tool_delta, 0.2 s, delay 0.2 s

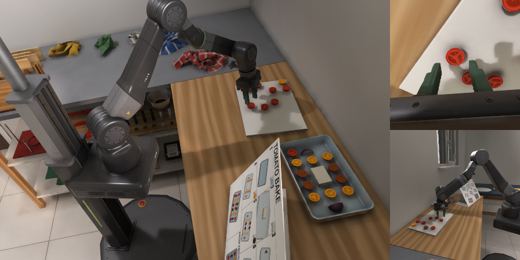R 136 873 1025, 10 99 -10, 69 0 73, 44. Base. Camera 938, -9 71 70, 99 13 0

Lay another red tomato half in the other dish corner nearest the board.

R503501507500500500500 B500500500
